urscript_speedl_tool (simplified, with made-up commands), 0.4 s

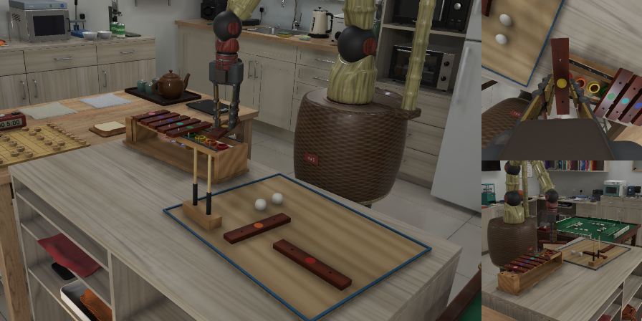R -28 426 1336, 1 100 -1, -94 1 34, 33. Base. Camera 607, 2 38 92, 100 -5 0

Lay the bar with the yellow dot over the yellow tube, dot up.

speedl(in_tool([-0.091, 0.197, -0.009, 0.00, 0.00, 0.66]), a=5)
rq_move(255)
set_base([0.000, 0.000, 0.000])
